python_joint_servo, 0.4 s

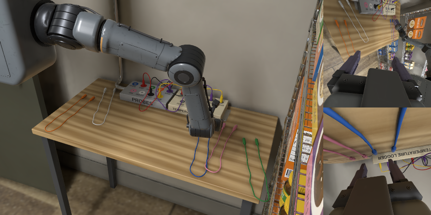R joints 48 72 -121 74 42 -4 -84, 463 -581 50, 86 3 -50, -4 100 0, 64. L joints 37 64 -23 136 -74 18 137, 350 144 372, 3 -73 -68, -32 -65 69, 94. Torso joints 569. Base. Camera -647 -811 844, 77 33 -54, 39 -92 0
right.servo_j([0.830, 1.259, -2.112, 1.288, 0.732, -0.065, -1.463])
right.gripper.move(0.064)
left.servo_j([0.647, 1.111, -0.410, 2.365, -1.284, 0.310, 2.399])
left.gripper.move(0.094)
torso.move(0.569)
base.move(0.000, 0.000, 0.000)

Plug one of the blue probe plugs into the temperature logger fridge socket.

right.servo_j([0.750, 1.168, -2.095, 1.158, 0.775, -0.071, -1.403])
right.gripper.move(0.026)
